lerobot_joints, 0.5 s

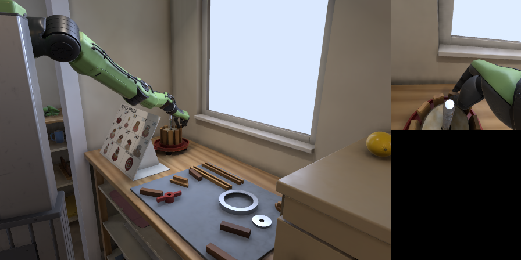R joints 37 41 31 -43 86, 546 -681 135, 42 -6 -90, -10 -99 2, 0, tips 15 36 124, 16 56 126, 7 45 62, -10 44 55. Torso joints 828. Camera -792 -236 529, 89 -36 -28, -37 -93 0
{"j1.pos": 37.0, "j2.pos": 41.3, "j3.pos": 31.2, "j4.pos": -43.3, "j5.pos": 86.1, "grip.pos": 0, "thumb_x.pos": 15.0, "thumb_y.pos": 35.8, "thumb_z.pos": 124.3, "index_x.pos": 16.0, "index_y.pos": 55.8, "index_z.pos": 125.6, "middle_x.pos": 6.6, "middle_y.pos": 45.2, "middle_z.pos": 62.3, "ring_x.pos": -10.0, "ring_y.pos": 43.6, "ring_z.pos": 55.4, "t1.pos": 828.3}

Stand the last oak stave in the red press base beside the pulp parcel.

{"j1.pos": 37.4, "j2.pos": 41.1, "j3.pos": 30.0, "j4.pos": -42.2, "j5.pos": 85.9, "grip.pos": 0, "thumb_x.pos": 16.0, "thumb_y.pos": 46.2, "thumb_z.pos": 121.1, "index_x.pos": 17.8, "index_y.pos": 44.8, "index_z.pos": 121.5, "middle_x.pos": 6.5, "middle_y.pos": 45.2, "middle_z.pos": 62.1, "ring_x.pos": -10.0, "ring_y.pos": 43.7, "ring_z.pos": 55.4, "t1.pos": 828.3}
